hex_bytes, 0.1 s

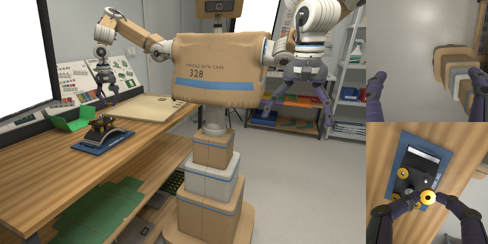R -359 292 966, 0 100 0, 99 0 -11, 20, tips 0 -17 146, 0 19 146. L 291 201 512, 0 100 0, -90 0 43, 126, tips 0 75 146, 0 -74 147. Base. Camera 485, -1 38 93, 100 2 0

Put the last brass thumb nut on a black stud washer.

800800800800800800F55800800800800800800800800800800800800000800800800800800800800800800
